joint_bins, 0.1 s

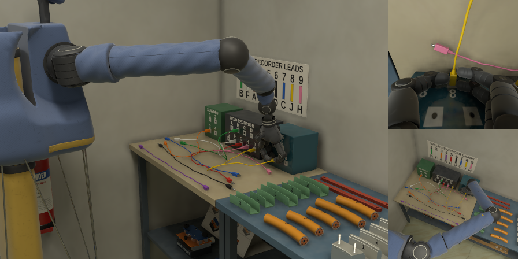R joints 99 47 -121 88 -54 0 44, 891 -403 42, 22 6 -97, 3 100 6, 13, tips 0 -19 158, 15 16 159, -15 17 159. Torso joints 770. Base. Camera -504 -1916 739, 52 81 -26, 84 -55 -2

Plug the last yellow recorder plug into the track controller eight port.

128 129 128 129 128 128 128 45 128 128 128 128 127 128 128 129 128 128 128 128 128
